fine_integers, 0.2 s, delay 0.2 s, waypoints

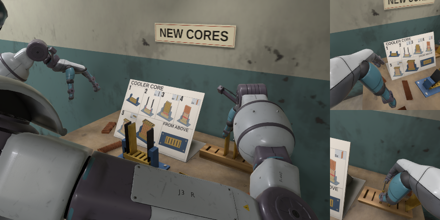R 866 -282 145, 1 39 -92, 100 -3 0, 21, tips 21 28 153, 23 84 155, 8 54 92. L 663 334 254, 0 -42 -91, -100 0 0, 119, tips 21 14 152, 30 -130 154, 6 -130 154. Base. Camera -35 -603 612, 76 53 -38, 57 -82 -1
86554,-28213,14522,-20354,-19668,-4104,2098,2145,2781,15313,2294,8417,15454,841,5420,9163,66328,33393,25422,19769,-19880,4399,11900,2139,1352,15194,2994,-12962,15359,579,-13013,15448,0,0,0

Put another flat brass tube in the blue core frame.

85460,-26560,20077,-20260,-19747,-4095,488,2244,4144,15013,2487,7107,15148,847,5344,8487,66310,33441,25421,19769,-19881,4399,11900,2134,1348,15194,2995,-12955,15362,579,-13005,15449,-27,24,-4
